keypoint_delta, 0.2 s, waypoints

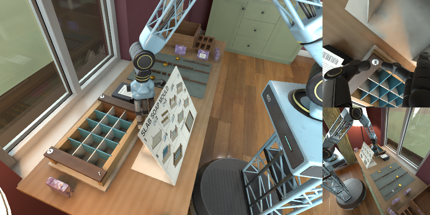R -53 621 589, -1 100 0, 25 0 -97, 26, tips 0 -26 158, 30 118 162, 0 23 160, -30 122 160. Base. Camera 726, 4 72 70, 100 -6 0

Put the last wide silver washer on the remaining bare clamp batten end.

R501469502503500496498500504t500500500i500505496m500501500r500504496 B500500500
